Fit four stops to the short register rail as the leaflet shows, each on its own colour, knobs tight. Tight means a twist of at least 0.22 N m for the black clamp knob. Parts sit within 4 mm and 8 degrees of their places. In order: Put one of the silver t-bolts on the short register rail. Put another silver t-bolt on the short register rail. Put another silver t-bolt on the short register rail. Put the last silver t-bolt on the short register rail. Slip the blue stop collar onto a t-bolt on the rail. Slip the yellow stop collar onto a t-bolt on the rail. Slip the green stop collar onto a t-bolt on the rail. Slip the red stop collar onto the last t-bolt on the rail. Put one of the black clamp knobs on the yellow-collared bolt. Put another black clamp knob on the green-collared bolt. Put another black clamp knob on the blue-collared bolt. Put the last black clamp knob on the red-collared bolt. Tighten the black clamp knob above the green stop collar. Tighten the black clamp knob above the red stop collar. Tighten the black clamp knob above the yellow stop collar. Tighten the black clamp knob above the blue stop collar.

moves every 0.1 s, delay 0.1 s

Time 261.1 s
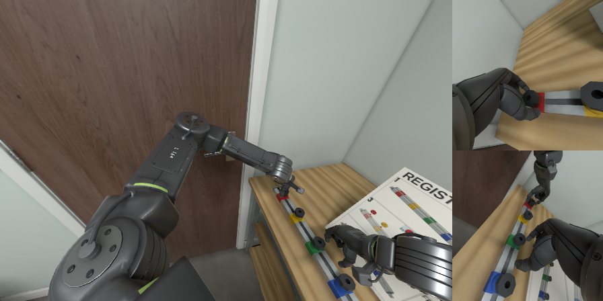C535 R575616294500600499483501598030t512510605i512569605m505537562r492534555l482533549e612534214 L563625354500600499435500424021t512484604i512438606m506463562r492466555l483467550e477553345

R502499488501459500500 Lt500495500i500503499
R502500487501458500500 L499500499500502501500t501490497i502513496m500500499r500500499l500500499
R502500485500455501500 Lt502478492i504525490m500500497r500500497l500500498
R502500484500453502500 L499500499500502500500t503469487i506534485
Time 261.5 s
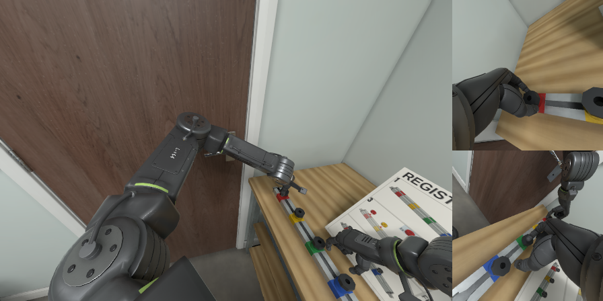C535 R577616290501600499439501579030t512510605i512569605m505537562r492534555l482533549e617546208 L563625354500600499435500424016t513480605i512441605m506463562r492466555l482467550e477553345

R502500484500453502500e503531505 L499499499500502500500m500500497l500500498
R502500484501455501500 L499499499500502500500t503468487i506533485m500500497r500500498l500500498
R502500486501459501500 L499499499500503500500r500500498
R501500489500467500500 L499499499500508500500m500500497r500500498l501500498
